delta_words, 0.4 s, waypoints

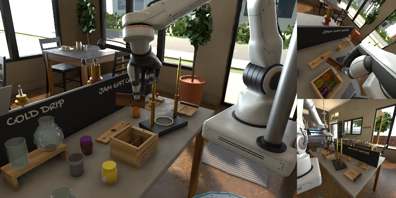R -28 306 781, 0 100 3, 15 -3 99, 0, tips 22 55 176, 33 75 177, 9 75 178, -14 60 79, -31 59 72. Base. Camera 1322, 1 38 92, 100 -4 0

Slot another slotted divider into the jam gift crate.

R right 17 down 86 near 51 tipnear 1 cw 3 open 1t503522492i498490496m499488494r500500500l501500501
